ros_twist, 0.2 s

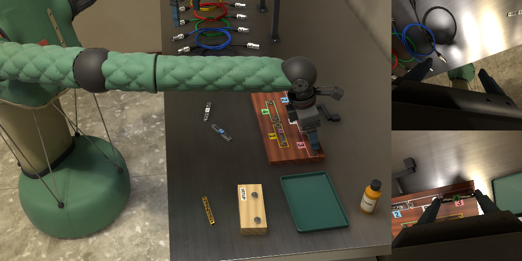R 1112 26 58, 21 15 -97, 59 -81 0, 83. L 599 229 196, 0 0 -100, 0 -100 0, 110. Camera 1335 -841 882, -42 60 -68, 85 52 -6

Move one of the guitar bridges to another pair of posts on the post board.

right_twist: {linear: {x: -0.001, y: 0.001, z: 0.020}, angular: {x: 0.00, y: 0.00, z: 0.00}}
right_gripper: {position: 0.073}
left_twist: {linear: {x: 0.000, y: 0.000, z: 0.000}, angular: {x: 0.00, y: 0.00, z: 0.00}}
left_gripper: {position: 0.110}
